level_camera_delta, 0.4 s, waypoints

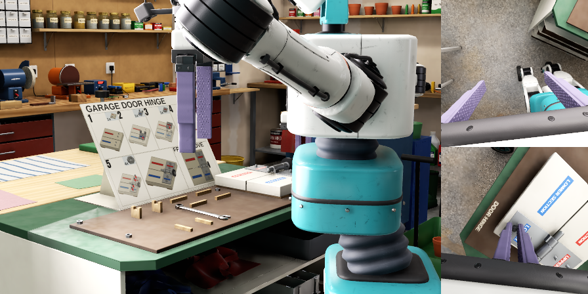R 238 375 1826, 0 100 0, -98 0 18, 12. L -38 154 1000, 0 100 0, 16 0 99, 128. Base. Camera 437, 0 17 99, 100 0 0

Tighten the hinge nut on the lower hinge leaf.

R500500500500609500488 L500500500 B500500500
